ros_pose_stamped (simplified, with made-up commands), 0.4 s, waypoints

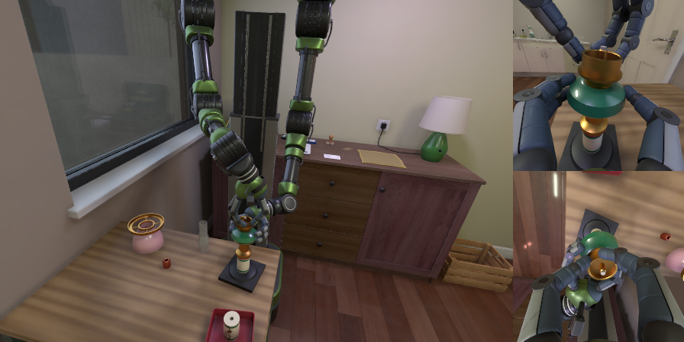R 558 87 973, 3 -6 -100, 22 -97 6, 21, tips 0 -18 142, 12 8 141, -12 31 148. L 545 80 923, 98 -22 1, -22 -98 -2, 67, tips 0 42 145, 12 -40 146, -12 -44 146. Base. Camera 1175 179 1420, -91 -11 -41, -14 99 6
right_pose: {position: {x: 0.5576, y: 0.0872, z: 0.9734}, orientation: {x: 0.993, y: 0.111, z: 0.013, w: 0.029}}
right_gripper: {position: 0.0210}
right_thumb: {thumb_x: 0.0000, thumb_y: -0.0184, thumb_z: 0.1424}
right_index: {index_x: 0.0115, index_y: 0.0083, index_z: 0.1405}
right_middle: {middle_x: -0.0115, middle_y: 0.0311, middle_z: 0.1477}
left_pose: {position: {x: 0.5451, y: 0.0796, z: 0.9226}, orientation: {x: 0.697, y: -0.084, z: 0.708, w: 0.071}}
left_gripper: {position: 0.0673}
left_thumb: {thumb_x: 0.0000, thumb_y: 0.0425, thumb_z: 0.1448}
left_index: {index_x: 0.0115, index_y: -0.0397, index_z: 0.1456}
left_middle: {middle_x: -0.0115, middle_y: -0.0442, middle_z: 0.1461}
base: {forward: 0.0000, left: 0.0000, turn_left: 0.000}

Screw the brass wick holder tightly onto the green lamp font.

right_pose: {position: {x: 0.5462, y: 0.0811, z: 0.9693}, orientation: {x: 0.965, y: 0.262, z: 0.004, w: 0.022}}
right_gripper: {position: 0.0291}
right_thumb: {thumb_x: 0.0000, thumb_y: -0.0235, thumb_z: 0.1429}
right_index: {index_x: 0.0115, index_y: 0.0124, index_z: 0.1413}
right_middle: {middle_x: -0.0115, middle_y: 0.0358, middle_z: 0.1477}
left_pose: {position: {x: 0.5463, y: 0.0802, z: 0.9221}, orientation: {x: 0.700, y: -0.078, z: 0.706, w: 0.072}}
left_gripper: {position: 0.0525}
left_thumb: {thumb_x: 0.0000, thumb_y: 0.0011, thumb_z: 0.1323}
left_index: {index_x: 0.0115, index_y: -0.0097, index_z: 0.1395}
left_middle: {middle_x: -0.0115, middle_y: -0.0070, middle_z: 0.1366}
base: {forward: 0.0001, left: 0.0001, turn_left: 0.000}
